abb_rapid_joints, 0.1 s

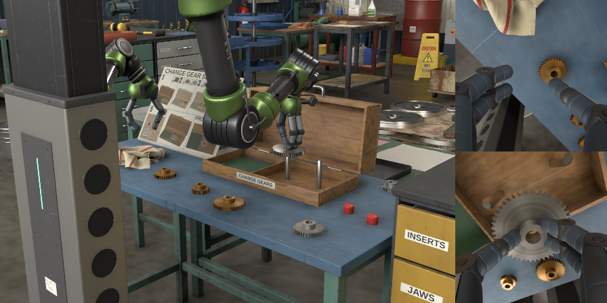R joints -10 11 100 32 -88 128, 542 -86 143, -1 -2 -100, -39 -92 2, 20, tips 0 -19 144, 12 18 146, -12 20 147. L joints 36 -11 126 40 -102 115, 369 346 156, 0 0 -100, 74 -68 0, 40, tips 0 29 146, 12 -28 146, -12 -28 146. Torso joints 681. Base. Camera -733 -1086 600, 69 67 -29, 69 -72 -1
T_ROB_R: MoveAbsJ [-9.6,10.7,100.3,31.9,-87.7,128.2], vmax, fine, tool0;
T_ROB_R: g_MoveTo 20.4;
T_ROB_R: Set_thumb [0.0,-18.7,144.1];
T_ROB_R: Set_index [11.5,17.6,146.1];
T_ROB_R: Set_middle [-11.5,20.0,146.5];
T_ROB_L: MoveAbsJ [36.1,-11.0,126.3,40.1,-102.3,114.6], vmax, fine, tool0;
T_ROB_L: g_MoveTo 39.7;
T_ROB_L: Set_thumb [0.0,28.6,145.7];
T_ROB_L: Set_index [11.5,-28.2,146.5];
T_ROB_L: Set_middle [-11.5,-28.2,146.5];
Set_torso [681.3];
Set_base [0.0,0.0,0.0];

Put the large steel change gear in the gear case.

T_ROB_R: MoveAbsJ [-9.9,11.4,99.5,31.9,-87.4,128.4], vmax, fine, tool0;
T_ROB_R: g_MoveTo 5.7;
T_ROB_R: Set_thumb [0.0,1.2,135.6];
T_ROB_R: Set_index [11.5,2.5,140.7];
T_ROB_R: Set_middle [-11.5,1.2,138.7];
T_ROB_L: MoveAbsJ [36.2,-11.0,126.3,40.1,-102.3,114.5], vmax, fine, tool0;
T_ROB_L: Set_thumb [0.0,28.8,145.7];
T_ROB_L: Set_index [11.5,-28.3,147.1];
T_ROB_L: Set_middle [-11.5,-28.3,147.1];
Set_base [-0.2,0.0,0.0];
